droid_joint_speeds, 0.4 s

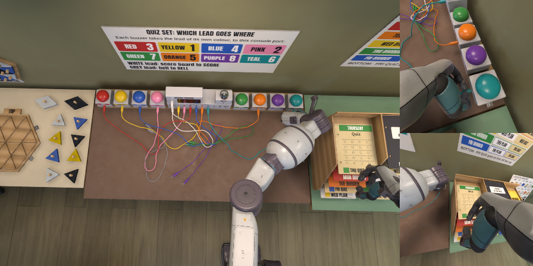R joints 121 67 -88 131 78 -91 96, 559 -242 343, -17 24 -96, 84 -47 -27, 10, tips 24 37 133, 26 80 135, 9 54 92. L joints 90 -1 -80 49 47 -80 156, 915 -146 46, 39 -46 -80, 1 -86 51, 0, tips 24 -45 133, 27 -69 137, 9 -55 79. Torso joints 492. Base. Camera 544 338 1236, 22 0 -98, 2 -100 1

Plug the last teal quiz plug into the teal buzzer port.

[0.00, 0.00, 0.00, -0.01, 0.00, 0.00, 0.00, 0.92, 0.000, 0.000, 0.000, 0.000, 0.000, 0.000, 0.000, 0.000, 0.000, 0.06, -0.04, -0.12, -0.11, 0.13, 0.08, -0.01, 1.00, 0.000, 0.000, 0.000, 0.000, 0.000, 0.000, 0.000, 0.000, 0.000, 0.000, 0.000, 0.000, 0.000]
